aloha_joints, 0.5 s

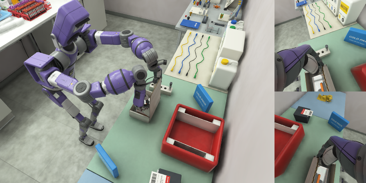R joints 123 13 -73 57 -116 107 -40, 671 -96 166, 29 37 -88, -8 -91 -41, 1, tips 15 38 123, 20 52 124, 4 57 125, -13 58 121. L joints 129 14 -85 57 74 -102 141, 672 96 169, 29 -37 -88, 7 -91 41, 1, tips 15 -38 124, 20 -51 124, 4 -57 125, -12 -59 121. Torso joints 377. Base. Camera 872 -670 993, -27 59 -76, 91 42 0
[2.245, 0.253, -1.479, 0.993, 1.294, -1.778, 2.469, 0.01, 0.015, -0.038, 0.124, 0.020, -0.051, 0.124, 0.004, -0.057, 0.125, -0.012, -0.059, 0.121, 2.148, 0.235, -1.279, 0.995, -2.029, 1.872, -0.695, 0.01, 0.015, 0.038, 0.123, 0.020, 0.052, 0.124, 0.004, 0.057, 0.125, -0.013, 0.058, 0.121, 0.377, 0.000, 0.000, 0.000]

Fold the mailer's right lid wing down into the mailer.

[2.200, 0.461, -1.492, 1.501, 1.140, -1.686, 2.778, 0.00, 0.017, -0.052, 0.119, 0.020, -0.046, 0.122, 0.004, -0.051, 0.122, -0.012, -0.057, 0.120, 2.112, 0.449, -1.368, 1.506, -2.096, 1.763, -0.386, 0.00, 0.017, 0.052, 0.118, 0.020, 0.046, 0.121, 0.005, 0.050, 0.123, -0.012, 0.056, 0.120, 0.376, 0.000, 0.000, 0.000]
